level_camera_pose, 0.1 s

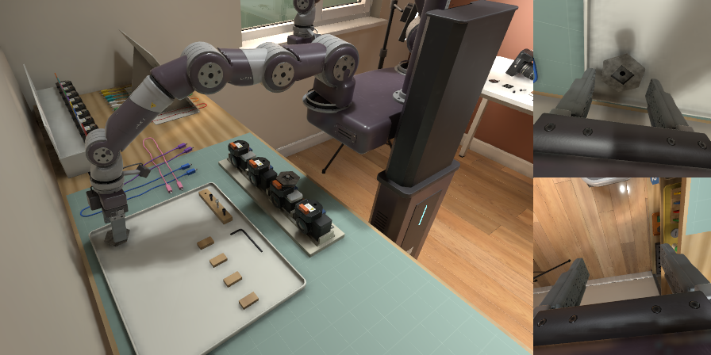R 119 436 1151, 0 100 0, -82 0 -57, 94. L -374 612 580, -13 99 -9, 60 1 -80, 67. Base. Camera 657, 0 62 79, 100 0 0
R530609538500600500418500443094 L406653395487599491560501420067 B500500500

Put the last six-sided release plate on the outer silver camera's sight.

L406654395487599491560500420067
